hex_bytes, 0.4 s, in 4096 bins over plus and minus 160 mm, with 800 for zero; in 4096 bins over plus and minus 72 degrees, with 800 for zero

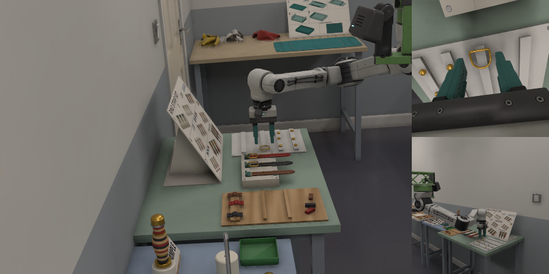R 146 761 1898, 0 100 0, -100 0 6, 46. Base. Camera 805, -3 36 93, 100 9 0

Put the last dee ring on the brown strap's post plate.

7F38058407FD80880B81A800800800
